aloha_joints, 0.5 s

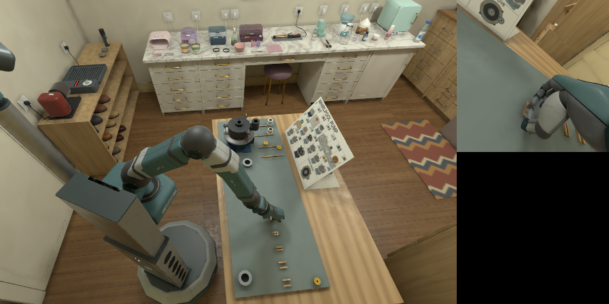R joints 76 44 112 -13 0, 212 -532 905, 0 0 -100, 24 -97 0, 6, tips 18 30 106, 18 57 109, 6 44 68. Torso joints 720. Base. Camera -246 -501 1921, 58 24 -78, 37 -93 0
[1.321, 0.765, 1.961, -0.230, 0.004, 0.06, 0.018, 0.030, 0.106, 0.018, 0.057, 0.109, 0.006, 0.044, 0.068, 0.720, 0.000, 0.000, 0.000]

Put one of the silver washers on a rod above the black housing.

[1.267, 0.630, 2.044, -0.176, 0.001, 0.02, 0.017, 0.031, 0.105, 0.019, 0.052, 0.107, 0.006, 0.044, 0.068, 0.720, 0.000, 0.000, 0.000]
